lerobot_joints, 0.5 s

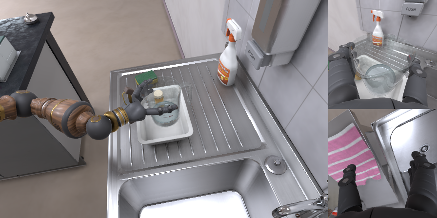R joints 53 0 62 0 -115 -90, 700 -236 1114, 0 0 -100, 0 100 0, 126, tips 0 -75 145, 23 74 147, 0 74 147, -23 74 147. L joints -6 55 112 156 67 -10, 567 623 1198, 66 74 -14, 74 -67 0, 121, tips 0 71 146, 23 -70 147, 0 -68 147, -23 -66 148. Torso joints 907. Camera 710 144 1735, -17 61 -77, 98 17 -8
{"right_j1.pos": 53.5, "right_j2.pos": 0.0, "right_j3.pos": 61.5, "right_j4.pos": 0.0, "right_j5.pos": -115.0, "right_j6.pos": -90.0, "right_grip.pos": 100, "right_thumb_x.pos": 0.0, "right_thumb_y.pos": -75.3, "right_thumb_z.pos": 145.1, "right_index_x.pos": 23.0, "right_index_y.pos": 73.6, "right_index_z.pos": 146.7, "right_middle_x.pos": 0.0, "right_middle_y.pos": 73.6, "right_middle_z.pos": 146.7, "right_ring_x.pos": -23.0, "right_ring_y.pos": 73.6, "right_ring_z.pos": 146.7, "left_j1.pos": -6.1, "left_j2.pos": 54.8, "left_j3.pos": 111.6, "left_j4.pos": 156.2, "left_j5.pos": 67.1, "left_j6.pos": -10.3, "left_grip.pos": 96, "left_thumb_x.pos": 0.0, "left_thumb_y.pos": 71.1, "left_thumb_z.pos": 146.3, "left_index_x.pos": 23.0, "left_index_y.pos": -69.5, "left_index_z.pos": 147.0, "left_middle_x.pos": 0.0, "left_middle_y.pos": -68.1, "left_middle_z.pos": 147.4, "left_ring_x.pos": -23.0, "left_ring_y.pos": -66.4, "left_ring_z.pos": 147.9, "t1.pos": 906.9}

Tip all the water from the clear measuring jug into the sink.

{"right_j1.pos": 53.4, "right_j2.pos": 0.1, "right_j3.pos": 61.6, "right_j4.pos": 0.1, "right_j5.pos": -115.0, "right_j6.pos": -90.0, "right_grip.pos": 100, "right_thumb_x.pos": 0.0, "right_thumb_y.pos": -75.3, "right_thumb_z.pos": 145.1, "right_index_x.pos": 23.0, "right_index_y.pos": 73.6, "right_index_z.pos": 146.8, "right_middle_x.pos": 0.0, "right_middle_y.pos": 73.6, "right_middle_z.pos": 146.8, "right_ring_x.pos": -23.0, "right_ring_y.pos": 73.6, "right_ring_z.pos": 146.8, "left_j1.pos": -0.6, "left_j2.pos": 43.9, "left_j3.pos": 112.6, "left_j4.pos": 151.2, "left_j5.pos": 64.9, "left_j6.pos": -27.3, "left_grip.pos": 85, "left_thumb_x.pos": 0.0, "left_thumb_y.pos": 43.1, "left_thumb_z.pos": 152.3, "left_index_x.pos": 23.0, "left_index_y.pos": -46.5, "left_index_z.pos": 151.0, "left_middle_x.pos": 0.0, "left_middle_y.pos": -48.2, "left_middle_z.pos": 151.2, "left_ring_x.pos": -23.0, "left_ring_y.pos": -47.8, "left_ring_z.pos": 150.9, "t1.pos": 907.0}
